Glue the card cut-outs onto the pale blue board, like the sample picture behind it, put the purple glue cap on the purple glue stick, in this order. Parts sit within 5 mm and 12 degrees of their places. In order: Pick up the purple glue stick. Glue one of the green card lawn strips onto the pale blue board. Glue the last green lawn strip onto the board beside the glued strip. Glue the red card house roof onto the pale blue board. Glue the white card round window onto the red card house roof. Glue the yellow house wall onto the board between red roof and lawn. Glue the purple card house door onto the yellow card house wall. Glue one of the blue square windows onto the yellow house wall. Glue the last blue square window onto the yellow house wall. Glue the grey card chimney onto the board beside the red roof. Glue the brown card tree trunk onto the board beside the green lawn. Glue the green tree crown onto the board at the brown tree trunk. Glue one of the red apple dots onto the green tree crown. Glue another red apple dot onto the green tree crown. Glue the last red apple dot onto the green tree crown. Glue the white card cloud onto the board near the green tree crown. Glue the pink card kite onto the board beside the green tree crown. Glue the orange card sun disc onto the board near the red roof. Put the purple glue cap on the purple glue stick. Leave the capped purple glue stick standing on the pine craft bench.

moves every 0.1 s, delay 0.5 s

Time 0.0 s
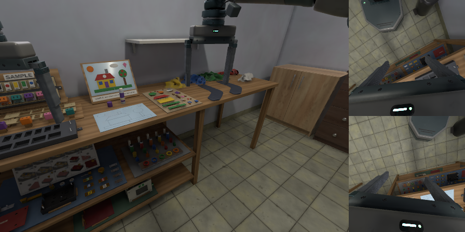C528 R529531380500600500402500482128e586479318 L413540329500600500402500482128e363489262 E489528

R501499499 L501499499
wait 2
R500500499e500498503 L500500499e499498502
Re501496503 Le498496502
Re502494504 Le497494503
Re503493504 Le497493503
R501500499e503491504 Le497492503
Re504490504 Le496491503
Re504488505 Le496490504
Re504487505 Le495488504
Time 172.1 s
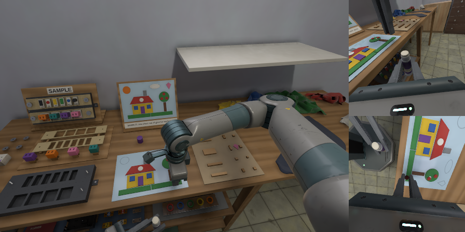C538 R500635324499600505480495598015e583568350 L489652298570542557563500423027e361601272 E488539

R491509478
R497506490
hold
R501501498
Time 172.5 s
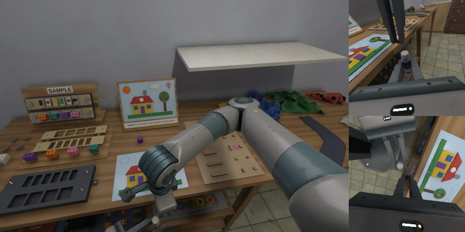C538 R489635302498600506464494593015e559572352 L489652298570542557563500423027e361601273 E488539

hold
hold
R500500501498500500500
R499500504497500499500
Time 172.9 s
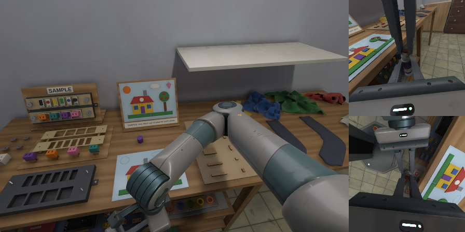C538 R486638295498600506458494591015e547575350 L489652298570542557563500423027e361601273 E488539

R498499506496500499500
R498498508496500499500
R499494511497499499500
R500490516499498499500
R503490530500494500500
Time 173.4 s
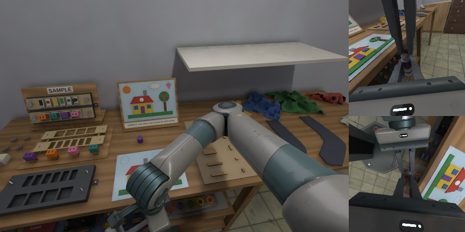C538 R486638294498600505458495591015e547575350 L489652298570542558563500423027e361601273 E488539

R506494545500491500500
R508499556500489500500
R509501560500489500500
R508503561500488500500
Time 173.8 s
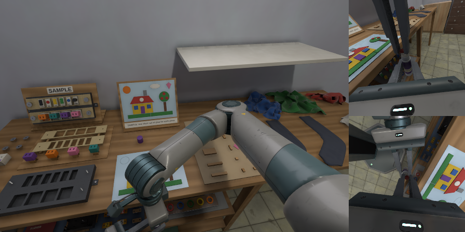C538 R485637297500600500458500591015e550574351 L489651298570542557563500423027e361601273 E488539

R508505562501488501500
R508508561501487501500
R508509560501486501500
R508509556501487500500
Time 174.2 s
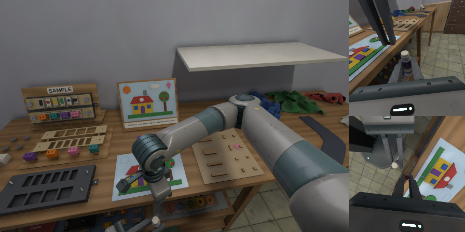C538 R486635312500600500449501586015e559569352 L489651298570542557563500423027e361601273 E488539

R507508549501489500500
R505505532501493500500
hold
hold
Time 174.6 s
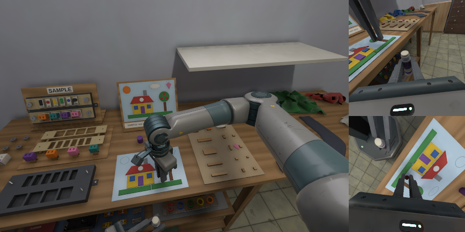C538 R489637333500600499437500577015e571567352 L489651298570542557563500423027e361601273 E488539

R501499500
hold
hold
R500502499
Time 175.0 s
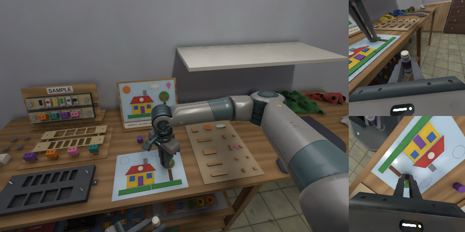C538 R491640349500600499428500569015e576566351 L489651298570542557563500423027e361601272 E488539

R500505499e498501500
R500506499e498501500
R500505499
hold
R501501499
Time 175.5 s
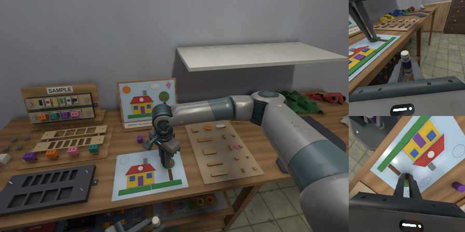C538 R491640349500600500428500569015e576566351 L489651298570542557563500423027e361601272 E488539

hold
R501500499500500500510
R501500499500500500506
hold
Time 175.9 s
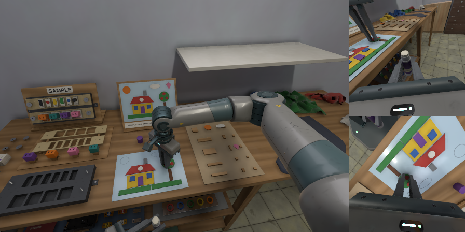C538 R491642349500600500428500569015e576566351 L489652298570542557563500423027e361601272 E488539

hold
R501497500
R503488502
R509480506500502500500
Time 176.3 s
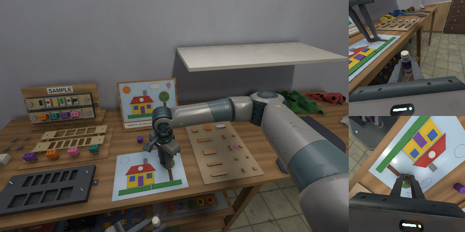C538 R491643349500600500428500569022e576566351 L489652298570542557563500423027e361601272 E488539

R524480518500506500500
R540487531500510500500
R553494542500513500500
R557497545500514500514
R558497545500514500500
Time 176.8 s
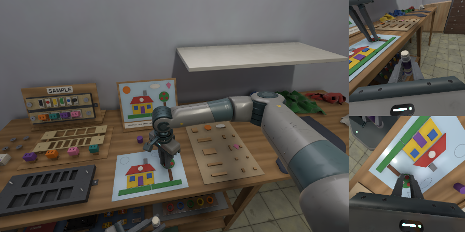C538 R491642349500600500428500569021e576566351 L489652298570542557563500423027e361601272 E488539

R557497545500514500500
R557497545501514500500
R557497545501514499500
R557497545501514499500e527493488
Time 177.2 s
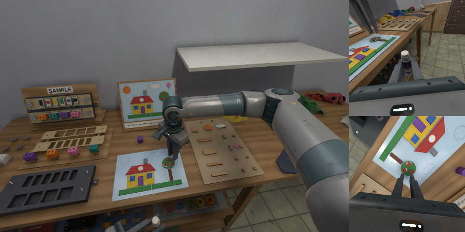C538 R502637358500600500434500576021e587562350 L489652298570542557563500423027e361601272 E488539

R557498545500513499500e523493489
R557498546500513500500
R557499545500514500500
R557499545501514500500
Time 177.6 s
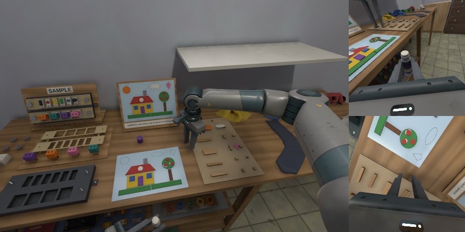C538 R521636374499600499448500585035e601561344 L489652298570542557563500423027e361601272 E488539

R556501544501514499500
R553501542501513499500
R546501537501511499500
R531500525501507500500
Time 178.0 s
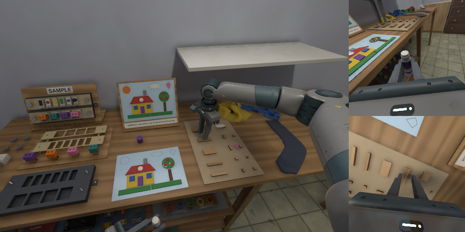C538 R541636389500600499462501593035e610559340 L489652298570542557563500423027e361601272 E488539

hold
hold
R500499499501501499500
hold
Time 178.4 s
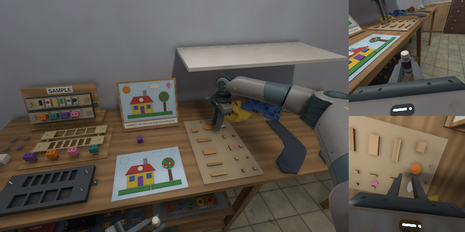C538 R560636405499600499478501598035e613559338 L489652298570542557563500423027e361601272 E488539

hold
hold
R498504498
R497509498
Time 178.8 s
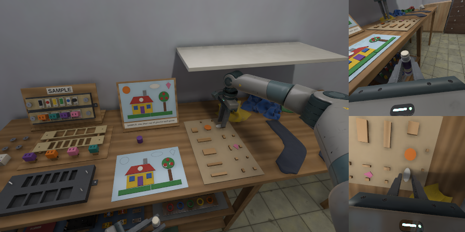C538 R568637411499600499484500599035e612559339 L489652298570542557563500423027e361601272 E488539

R497511497
R499509498
hold
R500502499
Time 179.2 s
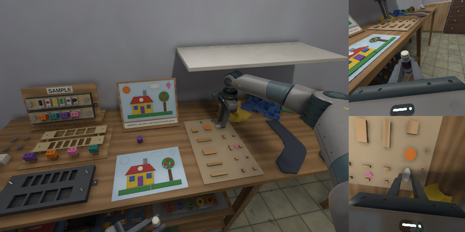C538 R568637411500600500485500599035e613559339 L489652298570542557563500423027e361601272 E488539

hold
R500499499500499500492
hold
hold
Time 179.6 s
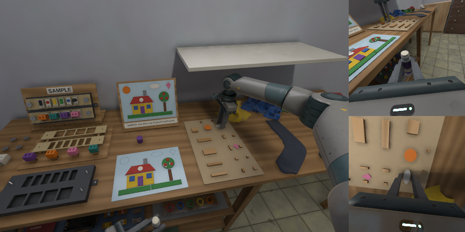C538 R567640410500600500485500599035e612560339 L489652298570542557563500423027e361601272 E488539

R500498499500500500492
hold
hold
R499494498
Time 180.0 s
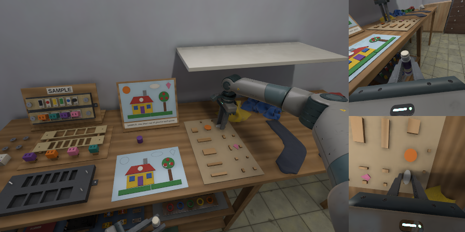C538 R567641411500600500485500599035e612561339 L489652298570542557563500423027e361601272 E488539

R499486497500500500492
R491481487
R479482471
R467488455
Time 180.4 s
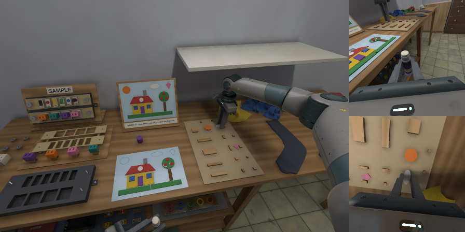C538 R567641410500600500484500599025e612561339 L489652298570542557563500423027e361601272 E488539

R461493446
R459497443e505498497
R458499442
R459499442
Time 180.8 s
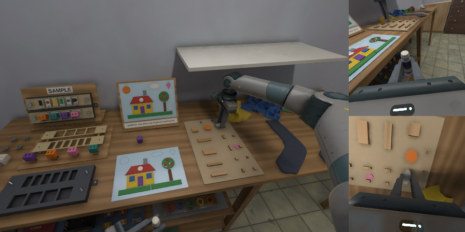C538 R566637408500600500484500599025e613559338 L489652298570542557563500423027e361601272 E488539

R459500442
R459500442498500500500
R458500442
R458500442
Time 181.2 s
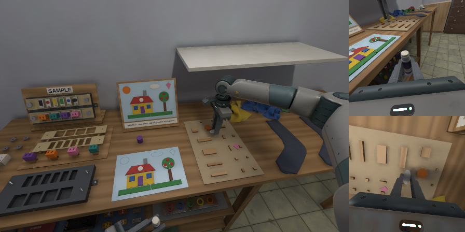C538 R553635392500600501484499599025e617558336 L489652298570542557563500423027e361601272 E488539

R458500442498500500500
R459500442e474506514
R459500442498499500500e469505516
R459499442498499500500
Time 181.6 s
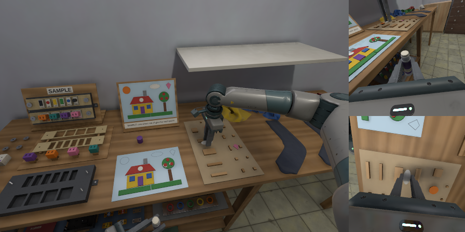C538 R539635373500600500484500599025e616559336 L489652298570542557563500423027e361601272 E488539

R459499443
R459499443498500500500
R459500443
R459500442498500500500
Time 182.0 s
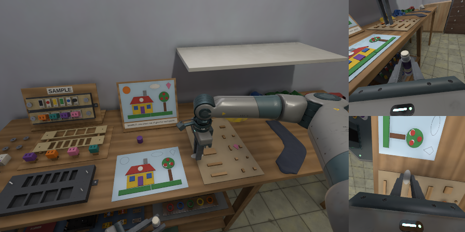C538 R525635353500600499484501599025e609561340 L489652298570542557563500423027e361601272 E488539

R459500443
R459500443e438511511
R459500443498500500500
R460499443
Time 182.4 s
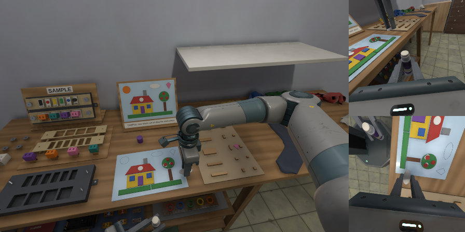C538 R511635334501600497483503599025e596563346 L489651298570542557563500423027e361601273 E488539

R461499444
R467502453499499501500
R477508467
R488510481
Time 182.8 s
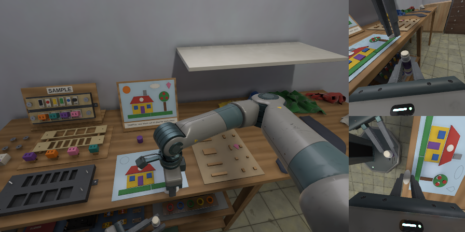C538 R497635315501600496483504599025e576568351 L489651298570542557563500423027e361601273 E488539

hold
hold
hold
hold
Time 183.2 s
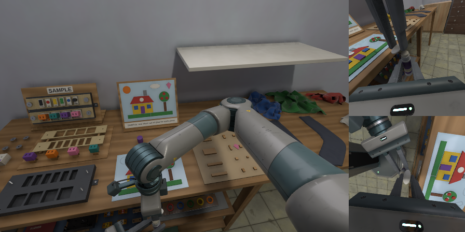C538 R484636298501600495483505598025e553572352 L489651298570542557563500423027e362601273 E488539

hold
hold
R502501499
hold
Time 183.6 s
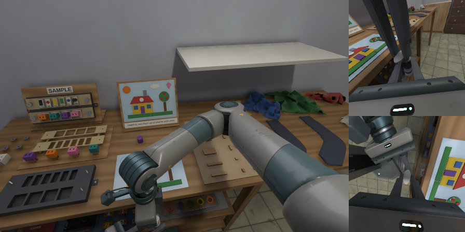C538 R482638295501600494483506598025e548575351 L489652298570542557563500423027e361601273 E488539

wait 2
R507500500501500500500
R511501501502500500500
R515501502503500500500
R516501502503500500500
R516500502503500500500
R516499503503500500500
R513494508
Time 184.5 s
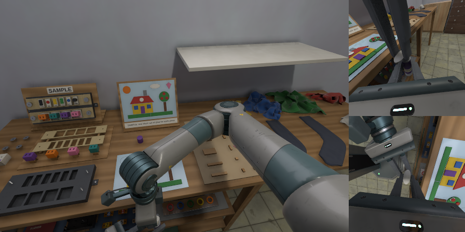C538 R482638295501600494482506598025e548575351 L489652298570542557563500423027e362601273 E488539

R508490516
R500490533
R495494549e528482504
R492499561e529484503
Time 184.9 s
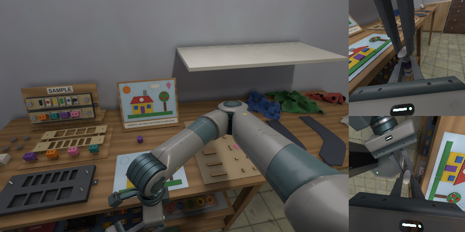C538 R487638296500600498482502598025e551574351 L489652298570542557563500423027e362601273 E488539

R492501566501500501500e528486502
R492503567
R492504567
R492505566
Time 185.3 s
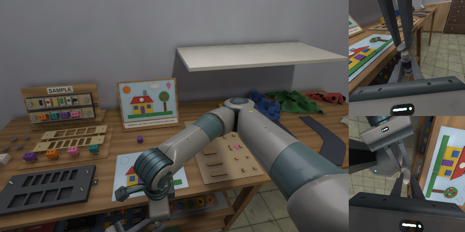C538 R489636301500600499482501598025e557571352 L489651298570542558563500423027e361601273 E488539

R491505566
R491506566
R491506566
R492506562
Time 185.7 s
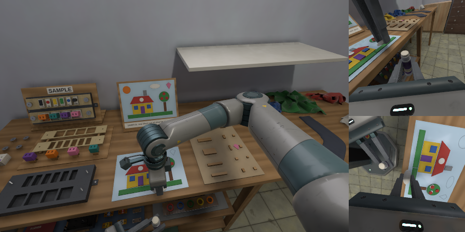C538 R487636322500600499482501598025e566567352 L489652298570542557563500423027e361601272 E488539

R493505554
R495503536
hold
hold
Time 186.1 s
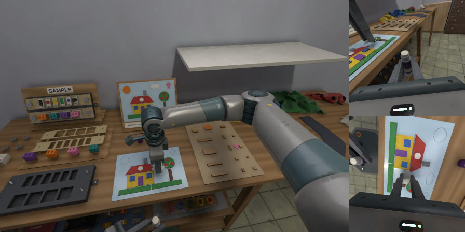C538 R484638345500600499482501598025e568566352 L489652298570542557563500423027e361601272 E488539

hold
hold
R501500499
hold
